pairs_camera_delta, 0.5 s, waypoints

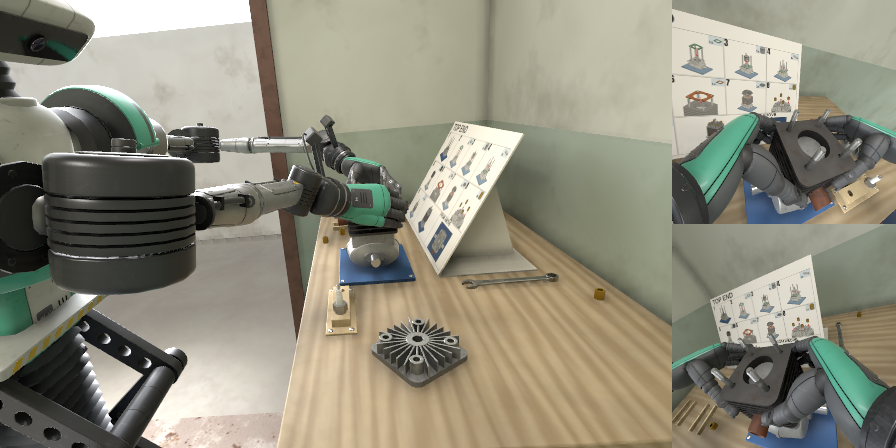R 71 -32 771, 12 22 97, 99 -9 -10, 95, tips 16 -7 124, 20 104 124, 4 101 126, -13 100 122, -28 98 105. L 78 -52 838, 1 83 -56, -99 8 11, 93, tips 15 12 123, 21 -97 126, 4 -95 126, -12 -93 122, -27 -95 107. Base. Camera 347, -9 -95 -30

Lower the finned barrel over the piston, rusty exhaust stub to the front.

R: position x=-1 y=+2 z=+2 rotation rx=-0.3 ry=-0.2 rz=+0.2 grip=+1 thumb thumb_x=+0 thumb_y=-16 thumb_z=-6 index index_x=+1 index_y=+12 index_z=-6 middle middle_x=+0 middle_y=+14 middle_z=-5 ring ring_x=+0 ring_y=+14 ring_z=-5 little little_x=-1 little_y=+18 little_z=-12 | L: position x=+0 y=+2 z=-1 rotation rx=+0.0 ry=-0.1 rz=-0.1 grip=+2 thumb thumb_x=+0 thumb_y=+12 thumb_z=-6 index index_x=+0 index_y=-18 index_z=-7 middle middle_x=+0 middle_y=-18 middle_z=-4 ring ring_x=+0 ring_y=-19 ring_z=-4 little little_x=+0 little_y=-14 little_z=-8 | base forward=+0 left=+0 turn_left=+0.0
